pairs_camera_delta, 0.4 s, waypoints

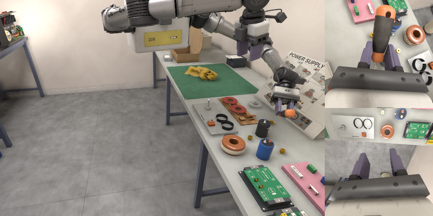R 285 -181 677, 16 80 58, 41 48 -78, 46. L 493 16 830, -27 88 -38, -95 -20 23, 29. Base. Camera 1429, 0 -85 -52

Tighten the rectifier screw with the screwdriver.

R: position x=+11 y=+21 z=+31 rotation rx=-5.4 ry=-31.5 rz=-28.9 | L: position x=-89 y=-46 z=+21 rotation rx=-27.7 ry=+10.3 rz=+7.3 grip=-15 | base forward=+0 left=+0 turn_left=+0.0
